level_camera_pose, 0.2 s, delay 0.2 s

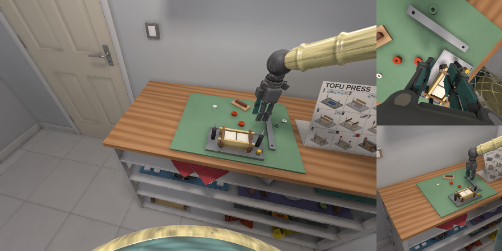R 319 486 571, 0 100 0, 3 0 -100, 35. Base. Camera 641, 0 70 72, 100 0 0
R580622393500600500503500400035 B500500500

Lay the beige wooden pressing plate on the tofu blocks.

R579629419500600500463500407035
